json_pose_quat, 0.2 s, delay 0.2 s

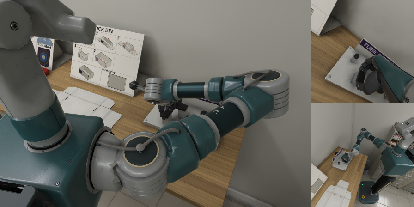R 486 -146 928, 1 1 -100, 94 -34 0, 32, tips 13 21 124, 23 68 125, 6 69 124, -10 42 56, -22 42 51. Base. Camera -166 -248 1567, 73 17 -66, 19 -98 -4
{"arm": {"position": [0.486, -0.146, 0.928], "rotation": [0.002, -0.818, -0.576, -0.006], "gripper": 0.032, "thumb": [0.013, 0.021, 0.124], "index": [0.023, 0.068, 0.125], "middle": [0.006, 0.069, 0.124], "ring": [-0.010, 0.042, 0.056], "little": [-0.022, 0.042, 0.051]}, "base": [0.000, 0.000, 0.000]}

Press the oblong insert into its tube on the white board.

{"arm": {"position": [0.485, -0.146, 0.929], "rotation": [0.004, -0.817, -0.576, -0.003], "gripper": 0.017, "thumb": [0.017, 0.051, 0.115], "index": [0.022, 0.054, 0.121], "middle": [0.005, 0.056, 0.120], "ring": [-0.010, 0.043, 0.055]}}
